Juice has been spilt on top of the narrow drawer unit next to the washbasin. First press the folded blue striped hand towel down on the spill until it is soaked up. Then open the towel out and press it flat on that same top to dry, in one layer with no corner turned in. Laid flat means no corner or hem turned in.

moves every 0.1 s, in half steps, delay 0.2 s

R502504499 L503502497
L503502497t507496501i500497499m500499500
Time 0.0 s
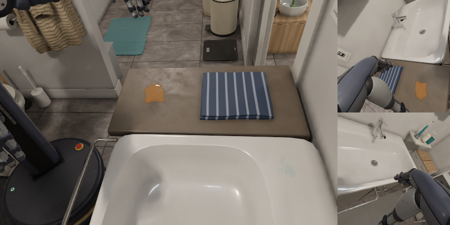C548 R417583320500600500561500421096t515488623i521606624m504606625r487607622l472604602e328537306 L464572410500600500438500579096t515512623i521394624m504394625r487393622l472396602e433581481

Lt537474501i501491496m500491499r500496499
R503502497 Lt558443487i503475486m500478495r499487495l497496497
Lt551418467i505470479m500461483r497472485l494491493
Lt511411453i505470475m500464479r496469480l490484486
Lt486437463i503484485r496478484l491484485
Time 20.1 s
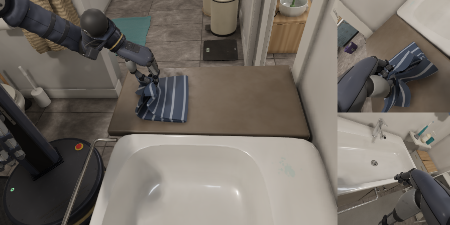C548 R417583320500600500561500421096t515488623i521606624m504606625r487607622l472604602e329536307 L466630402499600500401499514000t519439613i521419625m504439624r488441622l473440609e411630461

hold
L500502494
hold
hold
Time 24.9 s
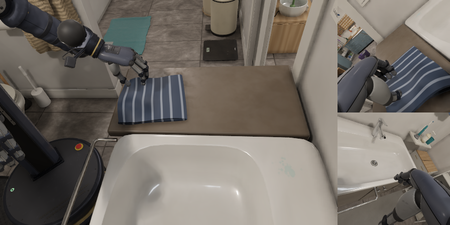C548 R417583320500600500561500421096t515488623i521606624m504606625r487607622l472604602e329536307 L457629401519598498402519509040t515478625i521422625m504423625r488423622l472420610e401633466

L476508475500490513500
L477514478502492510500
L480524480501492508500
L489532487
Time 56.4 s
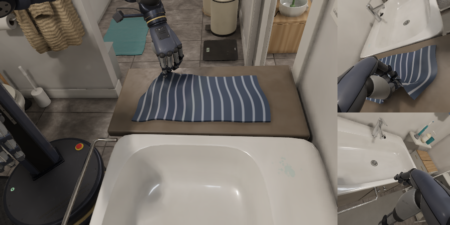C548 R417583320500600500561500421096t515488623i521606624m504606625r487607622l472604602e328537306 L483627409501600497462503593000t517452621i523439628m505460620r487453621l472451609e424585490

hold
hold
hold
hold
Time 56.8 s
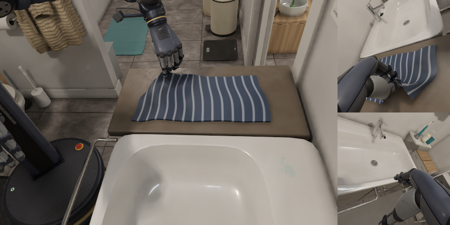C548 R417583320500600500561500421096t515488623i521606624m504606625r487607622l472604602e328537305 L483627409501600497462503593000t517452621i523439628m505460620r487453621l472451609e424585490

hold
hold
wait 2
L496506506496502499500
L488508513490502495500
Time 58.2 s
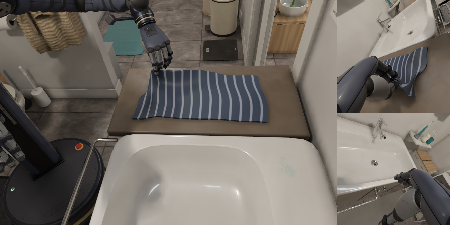C548 R417583320500600500561500421096t515488623i521606624m504606625r487607622l472604602e328537305 L475631418509597476464525590000t517452621i523439628m505460620r487453621l472451609e405603497

L495524508490500497500
L498520505
L499514503
L502508499500502500500
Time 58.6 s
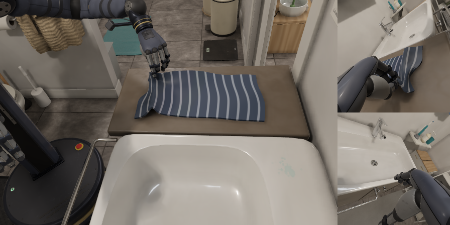C548 R417583320500600500561500421096t515488623i521606624m504606625r487607622l472604602e328537305 L473636420512594469465534587000t517451621i524439628m505460620r487453621l472451609e397610497

hold
hold
hold
L501506502t502482490i496523490m500497502r500496501l499497501
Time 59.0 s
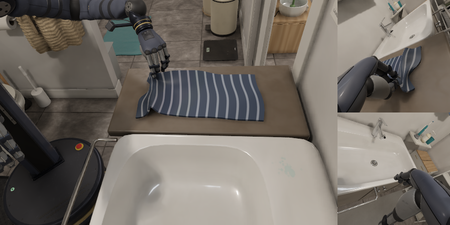C548 R417583320500600500561500421096t515488623i521606624m504606625r487607622l472604602e328537305 L473636420513594468466534587000t516451620i524439628m505461619r487453621l472451609e396611496

L499504504t500505500i497504497m500482506r499484503l497486503
L499504504t499531505i498483499m500461508r499467502l498469502
L499502504t499541505i498478499m500458507r500466500l501467500
L499500504t499545503i497475497m499466503l504480499
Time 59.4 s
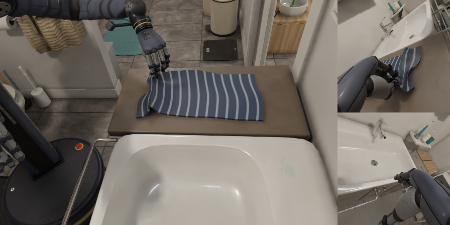C548 R417583320500600500561500421096t515488623i521606624m504606625r487607622l472604602e328537305 L473636421512594468466534588000t517451620i525438627m505458619r487444623l470443611e396611497

L499500503500498500500t500524500i496482497m498479498r501489498l502488498
L501492502500492500500t499507499i496489497m498485497l501495498
L501482502498484501500t499498500i497494498m499489498
L498472501497476499500i498499499m500493499
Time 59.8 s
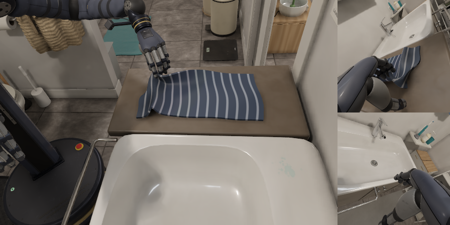C548 R417583320500600500561500421096t515488623i521606624m504606625r487607622l472604602e328537305 L472636422513594469465534587069t516496624i521410624m503414625r487414622l472414610e394611497

L497466499497470497500i499502500m501497500
L499468492497466497500i499505501m501499501e469496515
L501476485497466497500i500507502m502501501
L503486480497466497500i500508502m502502501
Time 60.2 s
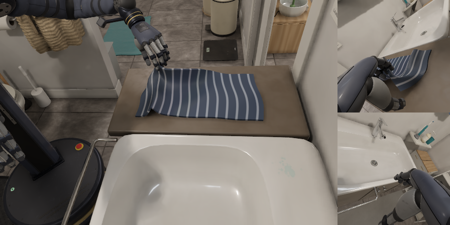C548 R417583320500600500561500421096t515488623i521606624m504606625r487607622l472604602e328537305 L472629423520593470449536578071t515493624i520405623m502407623r487414622l472412609e390610499

L504494477497464497500i500508502m502502501
L504500475497464497500i499507501m502502501
L504502475497466497500i499506501
L504504477499466496500m501501500
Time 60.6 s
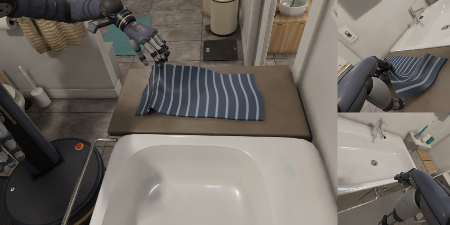C548 R417583320500600500561500421096t515488623i521606624m504606625r487607622l472604602e328537306 L473625419529592474432539561066t515493624i521411625m504411625r487414622l472412609e388613498

L504504477499464496500i499504500m501500500
L504504477498464494500
L504504477498466494500
L504504477499466496500
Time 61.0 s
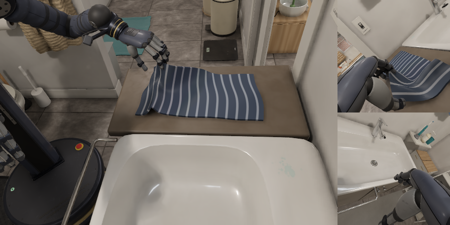C548 R417583320500600500561500421096t515488623i521606624m504606625r487607622l472604602e328537306 L473625414538591481419542541063t515493624i521415626m504414625r487414622l472412609e387625488

L506504476499466496500i500501500
L505504479499468496500
L504504482499474498500
L502504489499486498500i499500500
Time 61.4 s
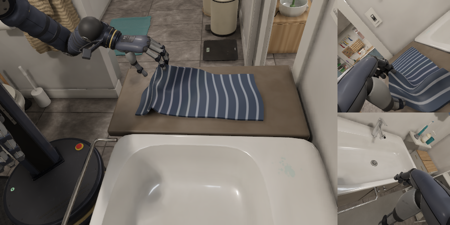C548 R417583320500600500561500421096t515488623i521606624m504606625r487607622l472604602e328537306 L474626410544589490413546519063t515493624i521416626m504414625r487414622l472412609e388635473

L503504497
Li499499499
hold
hold
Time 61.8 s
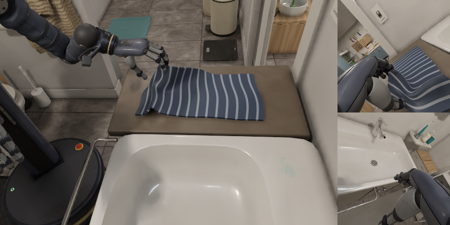C548 R416583319500600500561500421096t515488623i521606624m504606625r487607622l472604602e328537306 L474625408546588494412547510063t515493624i521415626m504413625r487414622l472412609e388639465

Li499499500
hold
L505506509i499499500m501501500
L508506510i499499500
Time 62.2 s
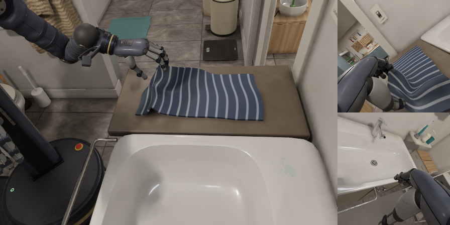C548 R416583319500600500561500421096t515488623i521606624m504606625r487607622l472604602e329537307 L474625408546588494412547511064t515493624i521415625m504413625r487414622l472412609e388638466

L507506508
Li499498500
hold
Lm500502500
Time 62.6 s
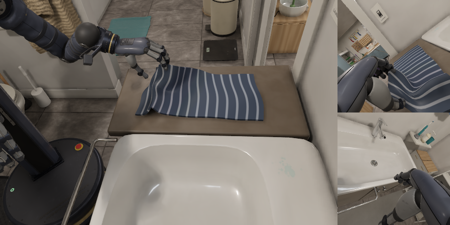C548 R417583320500600500561500421096t515488623i521606624m504606625r487607622l472604602e330536307 L475626409546588493412547510064t515493624i521415625m504413625r487414622l472412609e387638468

hold
L499502498501500502500i499498501
L496502501503500509500m501503500
L492502507504500518500
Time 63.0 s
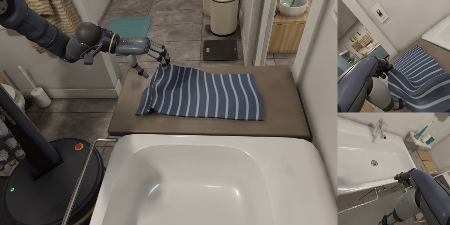C548 R417583321500600500561500421096t515488623i521606624m504606625r487607622l472604602e329537307 L475626410546588493412547510064t515493624i521414625m504413625r487414622l472412609e387638467

L490502512504500524500
L486502514505500530500
L485502516505500532500i500498499
L485502518505500532500
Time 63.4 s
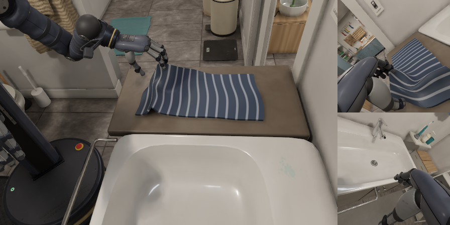C548 R417583320500600500561500421096t515488623i521606624m504606625r487607622l472604602e328537306 L472626413533594496407534511064t515493624i521414626m504413626r487414622l472411609e391637467

L487504517505500532500
L488504519505500532500m501503500
L487506522503500533500i499497500e527480509
L489510523503500531500e523474523
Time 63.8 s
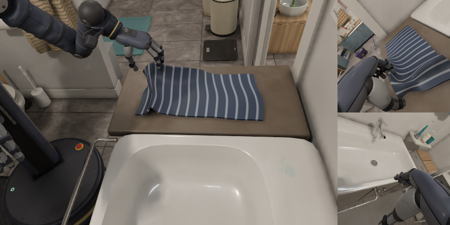C548 R417583320500600500561500421096t515488623i521606624m504606625r487607622l472604602e328537305 L468626417510599499401510512064t515493624i521414625m504414625r487414622l472411609e400634466

L501522521504500522500e510478533
L513534519503500514500m501502499e494490525
L526536512i499499499
L534532505m501501499
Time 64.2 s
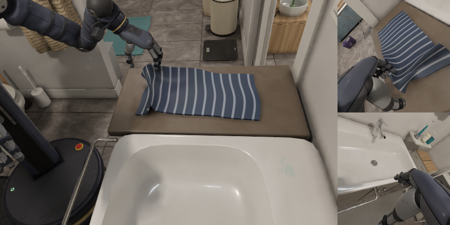C548 R416583320500600500561500421096t515488623i521606624m504606625r487607622l472604602e328537306 L465629421491600502401491512064t515493624i521412626m504415625r487414622l472411609e405629470

L533528498i499500500
L528522496m501500500
L521516494
L516512496m501500501
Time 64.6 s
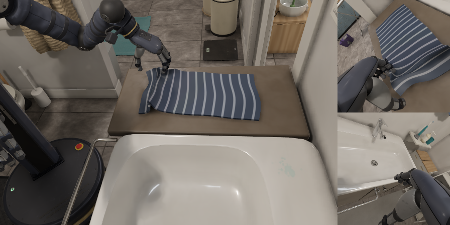C548 R417583320500600500561500421096t515488623i521606624m504606625r487607622l472604602e328537306 L471635423490599502401489512063t515493624i521413625m504415624r487414622l472411609e405629470

L510508498500500500500
Li499500500m501499501
L502504499
hold
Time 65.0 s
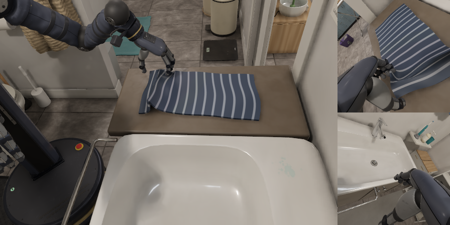C548 R417583320500600500561500421096t515488623i521606624m504606625r487607622l472604602e328537305 L474636422490599502401490512064t515493624i521413625m504415625r487414622l472411609e406629470

Li498501500
hold
L501504496
L500502494m500499500
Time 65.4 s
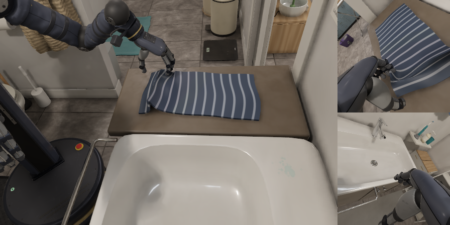C548 R417583320500600500561500421096t515488623i521606624m504606625r487607622l472604602e328537305 L474636422490599502401490512064t515493624i521413625m504414626r487414622l472411609e406629470

L500502494
L501502496i499502500
hold
hold
